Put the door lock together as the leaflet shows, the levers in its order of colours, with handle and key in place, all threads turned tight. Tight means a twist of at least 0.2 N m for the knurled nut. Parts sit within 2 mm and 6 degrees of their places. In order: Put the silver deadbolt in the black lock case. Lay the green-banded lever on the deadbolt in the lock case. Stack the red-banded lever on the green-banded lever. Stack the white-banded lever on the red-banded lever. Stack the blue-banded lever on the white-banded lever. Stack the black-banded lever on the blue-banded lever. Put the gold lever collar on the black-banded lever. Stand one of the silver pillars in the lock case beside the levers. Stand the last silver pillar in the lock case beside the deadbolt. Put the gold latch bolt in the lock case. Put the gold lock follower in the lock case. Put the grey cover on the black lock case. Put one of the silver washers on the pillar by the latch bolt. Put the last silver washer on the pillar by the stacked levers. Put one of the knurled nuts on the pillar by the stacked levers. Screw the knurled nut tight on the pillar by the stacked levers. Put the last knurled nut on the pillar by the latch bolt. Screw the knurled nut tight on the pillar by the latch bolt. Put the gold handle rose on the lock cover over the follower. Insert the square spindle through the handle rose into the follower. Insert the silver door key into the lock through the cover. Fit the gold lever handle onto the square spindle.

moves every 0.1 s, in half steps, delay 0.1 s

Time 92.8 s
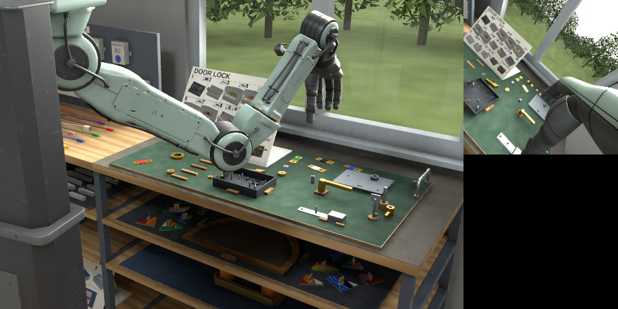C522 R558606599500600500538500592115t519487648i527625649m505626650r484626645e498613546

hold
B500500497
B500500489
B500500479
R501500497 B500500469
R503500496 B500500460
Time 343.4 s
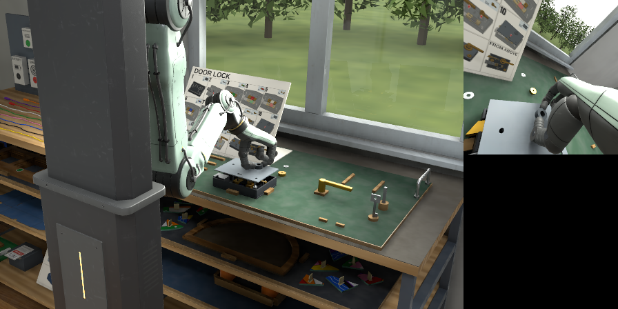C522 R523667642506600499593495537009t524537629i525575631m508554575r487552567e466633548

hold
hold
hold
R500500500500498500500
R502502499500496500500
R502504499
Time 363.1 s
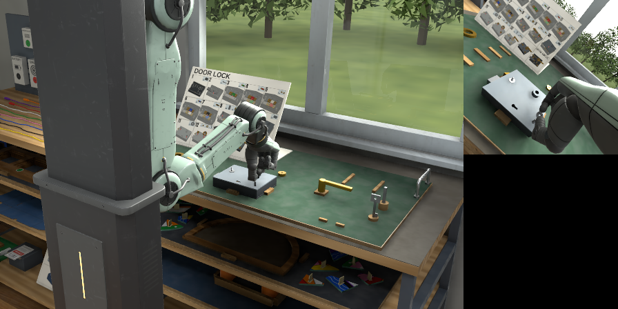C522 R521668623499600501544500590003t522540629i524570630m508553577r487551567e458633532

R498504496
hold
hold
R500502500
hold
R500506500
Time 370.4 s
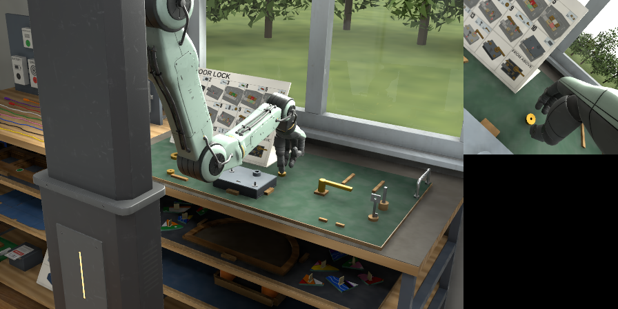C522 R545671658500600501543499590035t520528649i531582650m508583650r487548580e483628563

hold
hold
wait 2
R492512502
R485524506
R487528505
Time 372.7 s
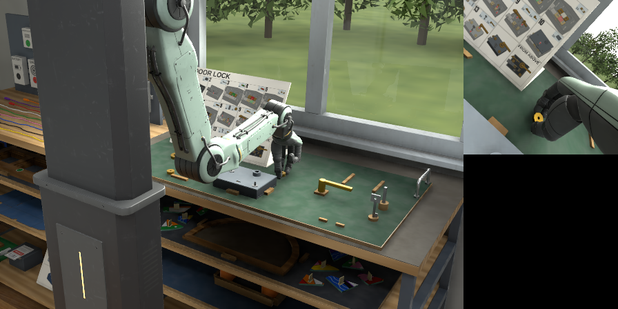C522 R543676659500600500543500590020t520534650i531572650m508573650r487548580e482628562

Rt500511497i499497498m500496498r500500498
Rt501519495i499494497m500492497r500500496
Rt502523493i498491496m499490496
R500496500r500500496
R501490502i498491497r500500497
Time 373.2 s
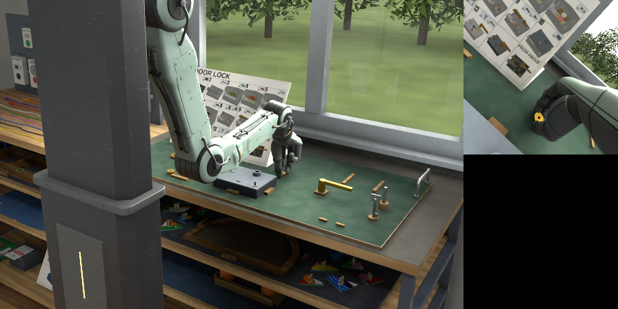C522 R543676659500600500543500590016t519536649i531570649m508572650r487548577e482628562

R501486502t502520494m500490496r500500497
R500482500r500500497
R500478500
R502478499r500501497
R500486500
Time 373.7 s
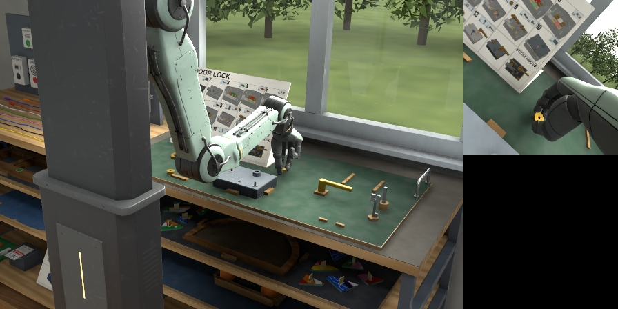C522 R543672659500600501543499590015t519537648i531571650m508572650r487548572e482628562

Rt503520494r500501497
hold
Rr500501498
hold
R502498499
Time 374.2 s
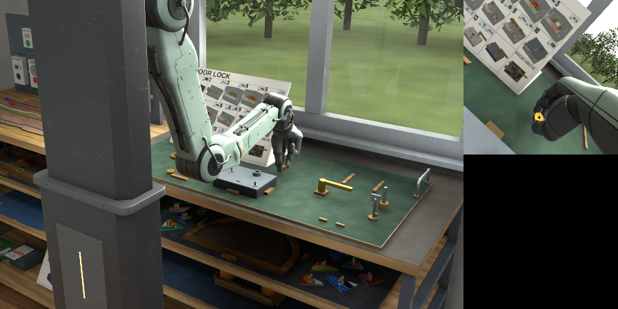C522 R543671659500600501543499590015t519537648i531571650m508572650r487550568e482628563

Rr499502499e504512503
Re505520504
R500500500e503522505
R500500500e502512504
hold
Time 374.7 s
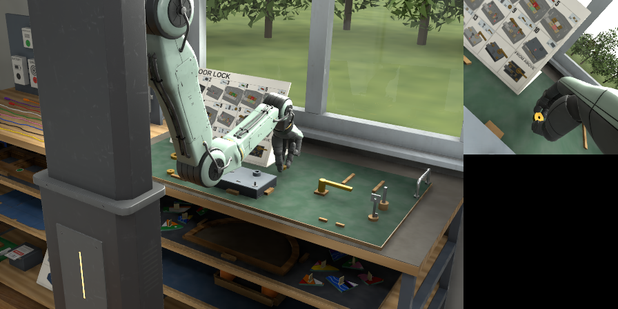C522 R543671659500600501543499590015t519537648i531571650m508572650r486552567e483632563

hold
hold
hold
R492482489500488500500
R483464475500476500500
R478466466500470500500
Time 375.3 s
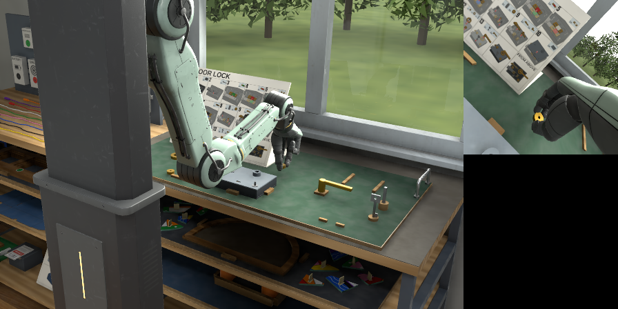C522 R543669658500600501540499592015t520537648i531571650m508572650r486552567e483632563

R476478463500466500500
R477486460500464500500
R475488461500462500500
R475492461500462500500
R475494461500462500500
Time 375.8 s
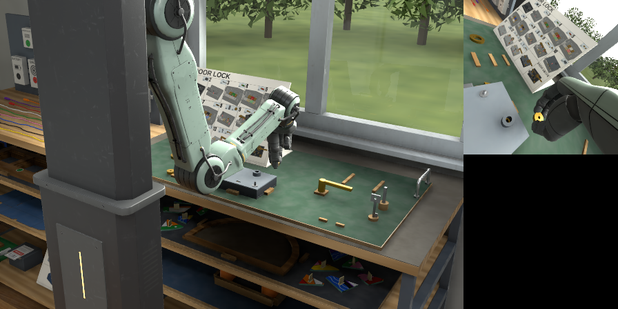C522 R536663648501600501509498600015t520537648i531571650m508572650r486552567e482634558

R475496461498462501500
R475496461498464501500
R474498459499464503500
R473500458501462502500
R473500458500462500500
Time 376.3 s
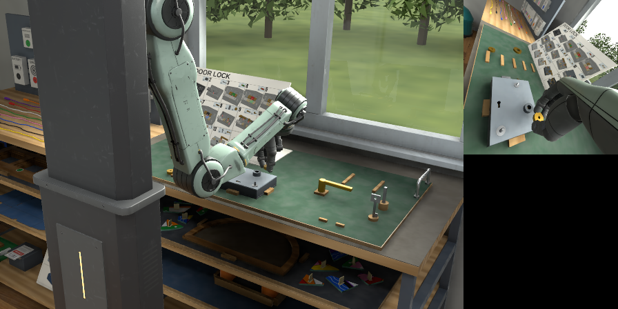C522 R530662637501600502474498597015t520537648i531571650m508572650r486552567e481634554

R473502458500462500500
R473504458499464503500
R473506458499466503500
R476510463498474501500
R480510470498482501500
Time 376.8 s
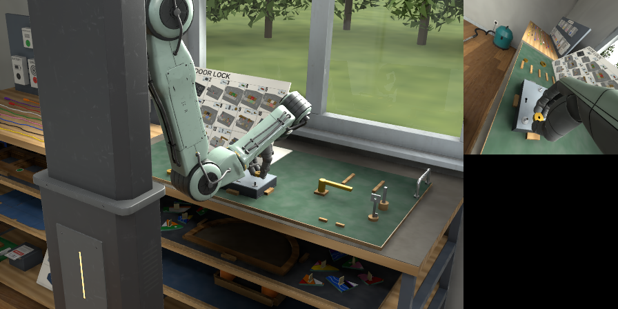C522 R522662626500600504443497582015t520537648i531571650m508572650r486552567e480635551

R489506483
hold
hold
hold
hold
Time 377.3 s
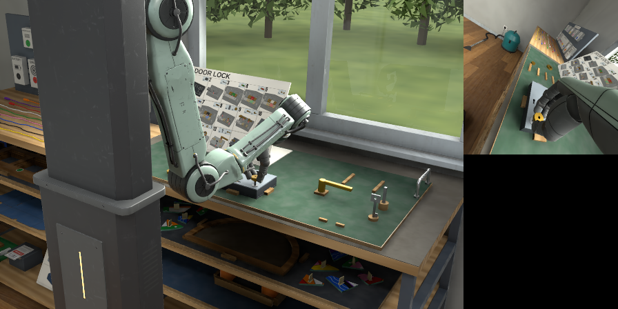C522 R520664622500600503437498578015t520537648i531571650m508572650r486552567e479635550

R498502501
R499506503
R500508500
R500508500
R500508500
R500508500
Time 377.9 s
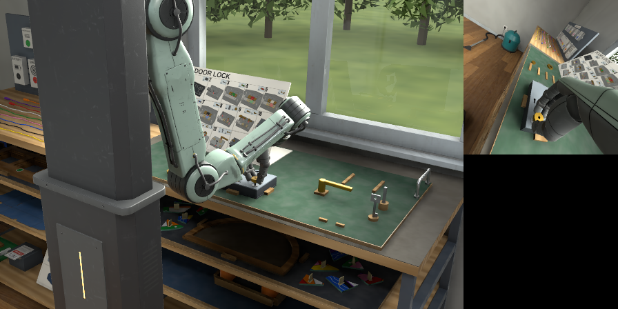C522 R520665622500600503437498578015t520537649i531571650m508572650r486552567e479635550

R500508500
R500506500
hold
hold
R501502502497514499500t502519495
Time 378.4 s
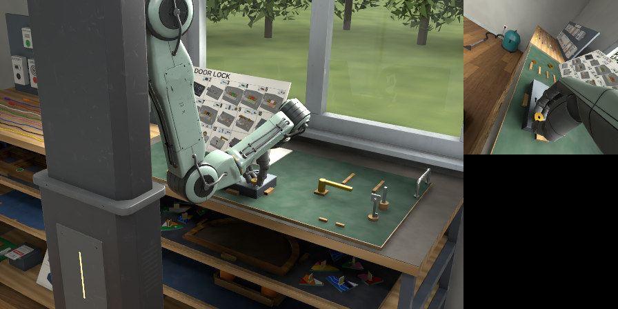C522 R520667622500600503437497578015t520537649i531571650m508572650r486552567e478635550

R502502504494534501500
R501502502496560500500
R501504502500580500500
R501502502500584500500
R500502500500576500500
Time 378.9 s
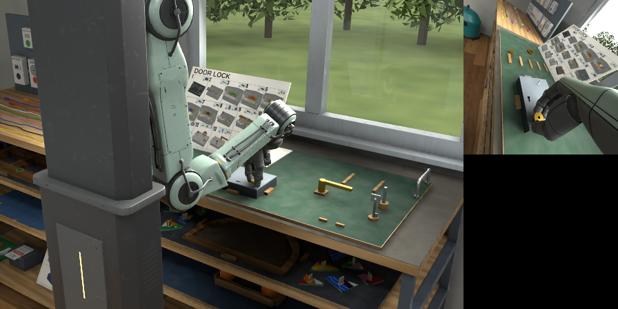C522 R520667622499600500481500598015t519537649i531571650m508571649r486552567e469637543

R500504500501572497500
R500502500501568497500
R500502500502562499500
R501502502502560499500
R500502500499560498500
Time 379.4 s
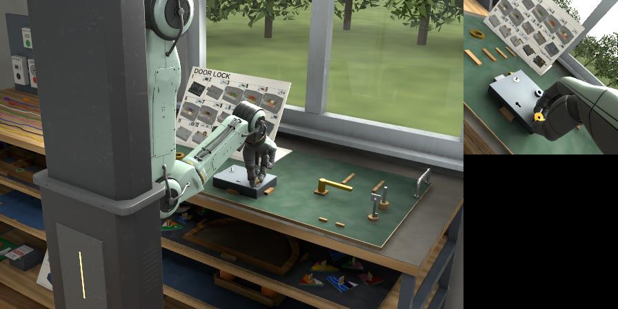C522 R520667622500600501539500592015t519537649i531570649m508571649r486552567e458637532

R500502500499560498500
R500502500500558500500
R500502500500558500500
R501502502500560500500
R500502500499564498500
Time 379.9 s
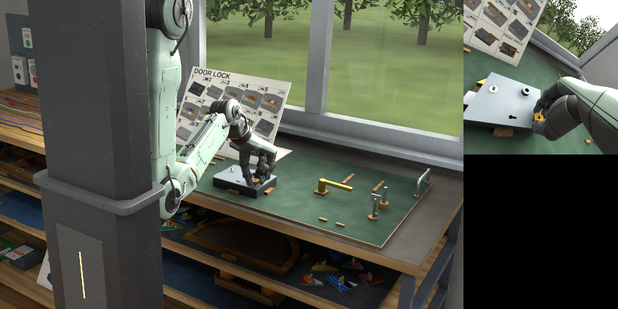C522 R520667622500600501585500552015t519537649i531570649m508571649r486552567e458637529

R498502501499566498500
R501502502500572500500
R501502502498580501500
R499502503498576501500
R499502503498546501500
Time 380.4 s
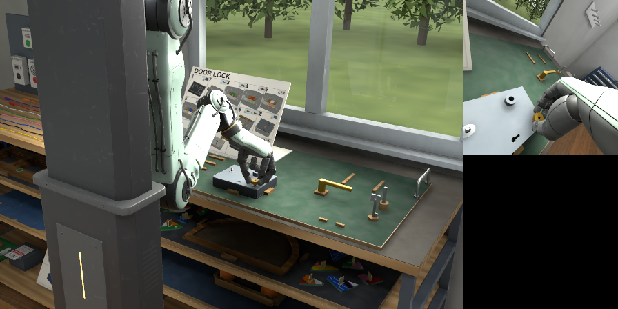C522 R520667622501600501599499486015t518537649i531570649m508571649r486552567e464637542

Rt505518495
hold
hold
Rt503513497i499494498m500494498
Rt500504499i500498499m500498499
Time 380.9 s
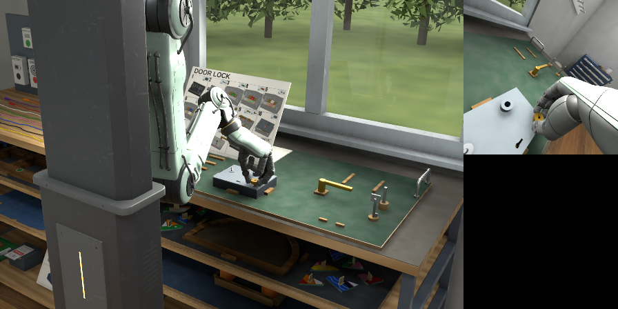C522 R520667622501600500596499473015t519537649i531570650m508572650r486552567e466637548

R500502500500496500500t499500500i500501500m500501500
R500502500500494500500t500499500
R501502502500490500500i499501500m500501500
R501502502500482500500t500499500m500501500
R500502500500456500500t500497500i500503500m500503500
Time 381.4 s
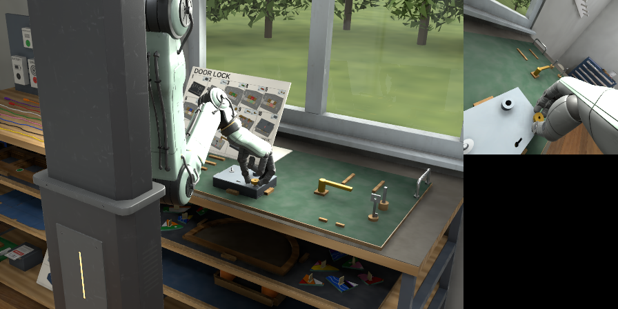C522 R520667622501600500598499479019t518535649i531572650m508574650r486552567e465637547

R500500500501430502500t500494500i500509500m500507500r500498504
R499500498501424502500t501494499i500508500m500507500r500499506
R499498498502430499500t501498499m500504500r501499506
R500500500502434499500t501501500r501499507
R500500500502438499500
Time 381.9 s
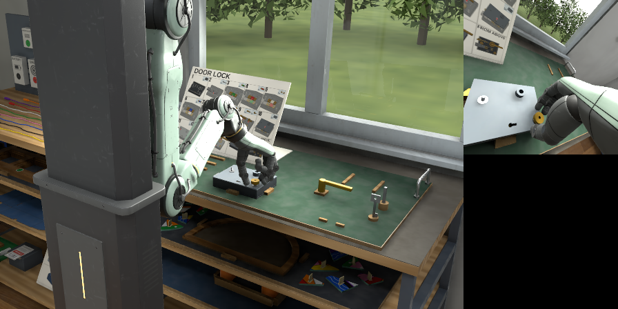C522 R520667622500600500592500540032t519529648i530580650m508581650r486551573e461637533

R500500500502440499500t500502500r500498505
R500498500502440499500
R501500497500440500500r500499502
R502500499501442502500
R501500502501442502500
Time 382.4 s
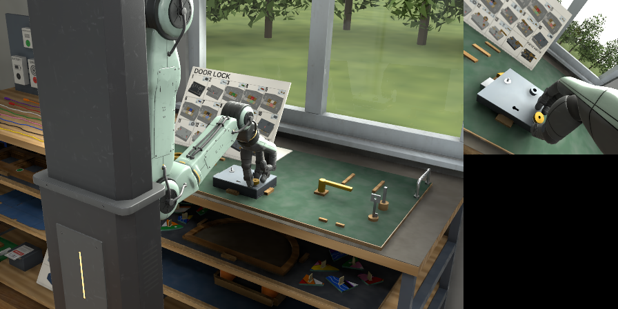C522 R520667622500600500555500584030t519532648i530581650m508581650r487548579e457637529

R500500500500440500500
R500500500500436500500
R502500499500434500500
R502500499500428500500
R500500500498420501500
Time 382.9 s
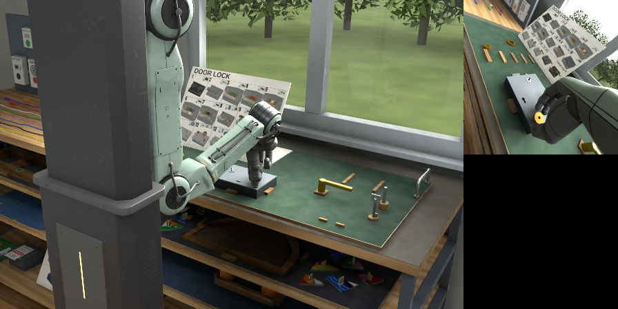C522 R520667622500600501504499600030t519532648i530581650m508581650r487548580e462637537

R501500502498414501500
R501500502499410503500
R500500500499426503500
R500500500498462501500
hold
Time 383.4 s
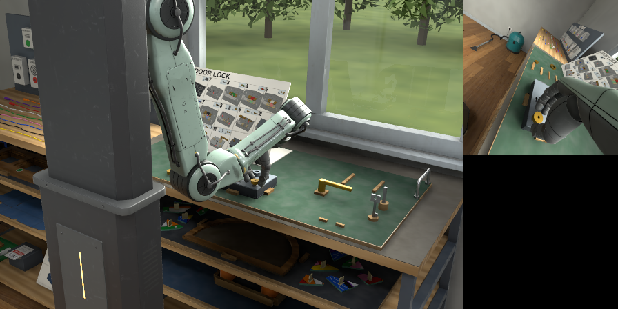C522 R520667623500600501431499573030t519532648i530581650m508581650r487548580e480635551

hold
hold
R502500499
hold
R502500499
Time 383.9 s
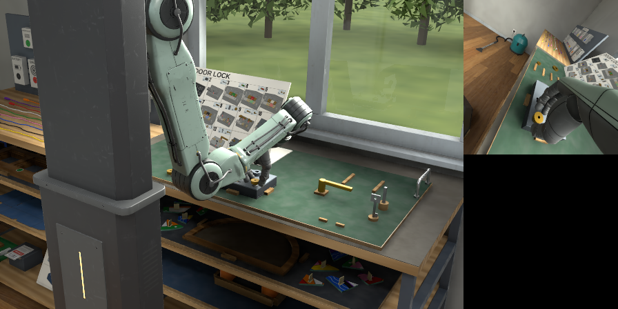C522 R520667622500600500430499572030t519532648i530581650m508581650r487548580e481635552

hold
hold
R500502500
hold
Rt500501500m500499500
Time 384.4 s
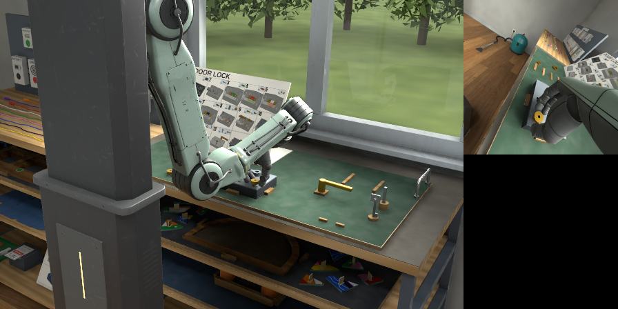C522 R520667622500600500430500572030t519532648i530581650m508581650r487548580e481635552

Rt500504500i500496500m500495500
hold
R500500500500504500500t500504500m500495500
R500500500500508500500t500499500i500496500m500495500
R500500500500514500500i500496500m500495500
R500500500500526500500i500496500m500495500
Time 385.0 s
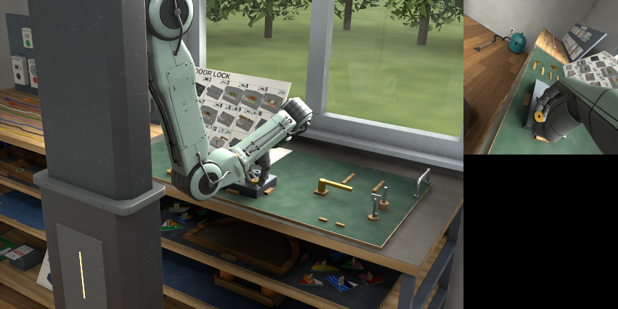C522 R520667622500600500432500573022t519535649i530577650m508575650r487548580e480635552

R500500500500552500500i500498500m501500500
R499500498500576500500t501506499m500497498r500500499
R499500498500586500500t501513497i499496498m500495497r500500497
R500500500501584497500t502518495i499493497m499492496r500500496
R502500499501576497500
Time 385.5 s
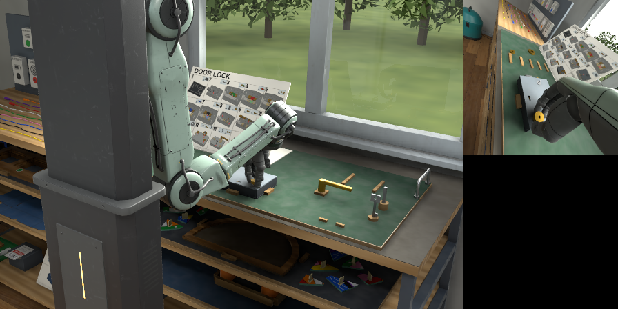C522 R520668622499600500473500596019t519535648i531574650m508572650r487548579e468637542

R500498500501568497500i499492498m500492497r500500497
R501498502501564497500r500500497
R501498502502562499500t501515496r500500497
R500498500502560499500r500501497
R500498500500558500500r500501497
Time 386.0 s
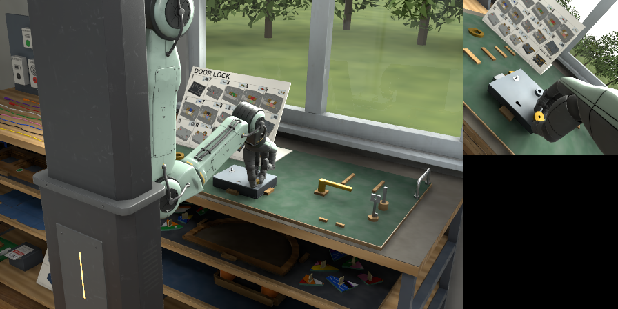C522 R520668622500600500545500589016t520537648i531573650m508571649r487548573e457637531

R501500502500558500500
R501498502499558498500r500501497
R500498500499558498500
R501500502500562500500
R501500502500568500500t502516495r500502499
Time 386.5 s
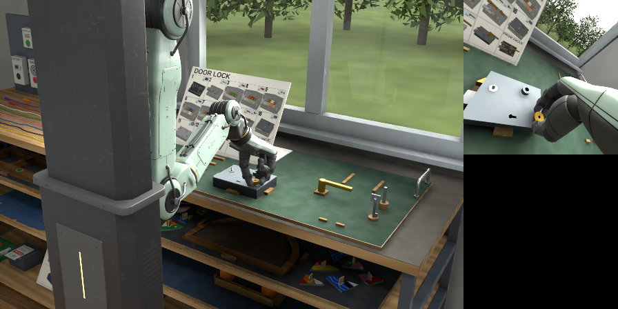C522 R520668622500600500582500557016t519537648i531572650m508571649r487550569e459637529

R501498502500570500500
R501498502498576501500
R501500502498584501500
R501498502498562501500
R501498502498526501500
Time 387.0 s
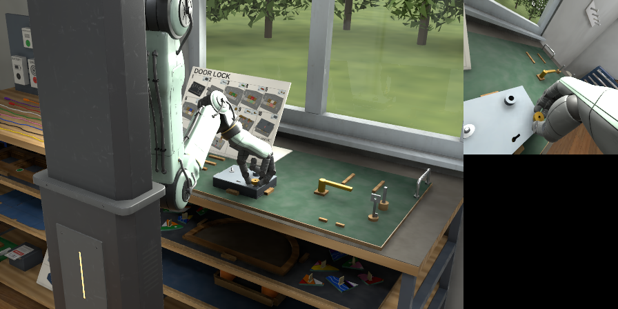C522 R520668622501600501600499492016t519537648i531572649m508571649r487552568e465637544

hold
hold
Rt502511498i499496499m499495498
Rt500502500i500499500m500499500
R500498500500496500500t500499500i500501500m500501500
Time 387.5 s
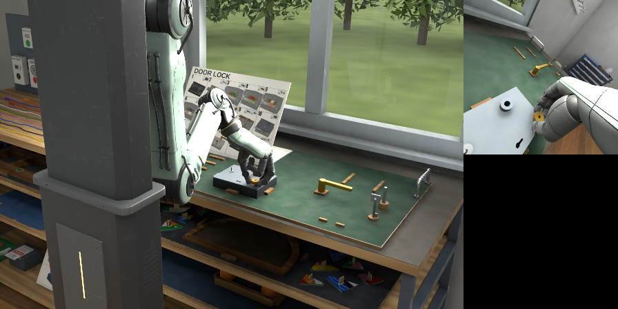C522 R520668622501600500596499473016t519537648i531572650m508571650r487552568e466637548

R500498500500494500500
R500500500500490500500t500499499m500501499
R500500500500482500500i500501500m500501500
R500500500498456501500t500497500i500504500m500504500
R500500500500430500500t500495500i500506500m500509500r500498504
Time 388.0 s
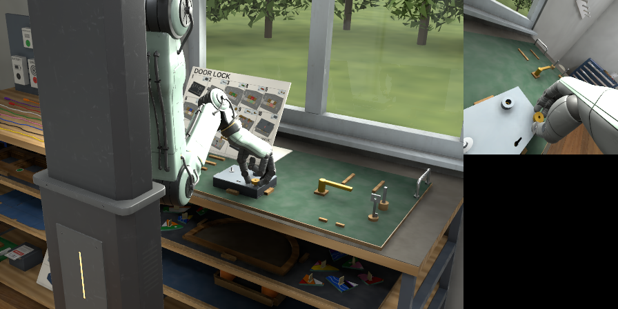C522 R520668622501600500598499482020t519534648i531574650m508573650r487552568e465637545

R499500498501426502500t500496501m500510500r500499506
R498500496501430502500i500503500m500505500r500499506
R500500500502434499500t501501500r500499506
R500500500502438499500t501502500m500498500r500498505
R500500500502440499500r500498505
